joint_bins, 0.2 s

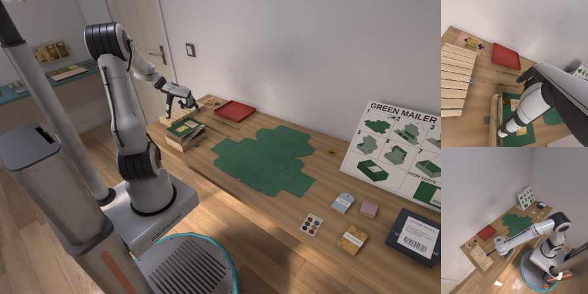R joints -49 12 112 -63 66 87, 495 316 141, 0 0 -100, 88 -48 0, 100, tips 21 -16 175, 21 148 176, 8 62 106, -14 57 94, -30 55 85. Torso joints 477. Base. Camera -175 -634 749, 55 58 -60, 67 -74 -10

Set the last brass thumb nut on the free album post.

135 122 134 129 120 122 148 128 141 129 128 114 130 128 128 128 128 128 128 128 128 128 128 128 128 128
